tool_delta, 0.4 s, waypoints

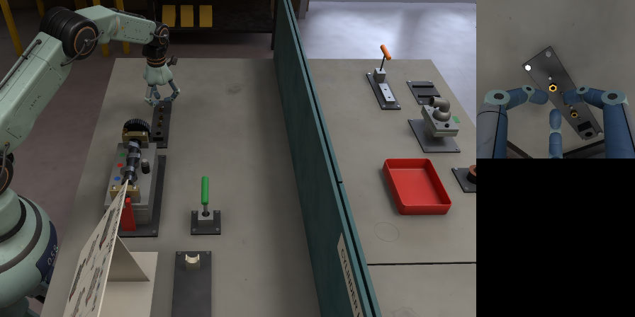R -236 928 1274, 0 100 -2, 50 -1 -87, 24, tips 0 -20 132, 17 10 132, -18 10 132. Base. Camera 977, 2 68 73, 100 -3 0

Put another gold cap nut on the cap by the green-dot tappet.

R498496543502501493500t500500500i500500500m499500500 B500500500
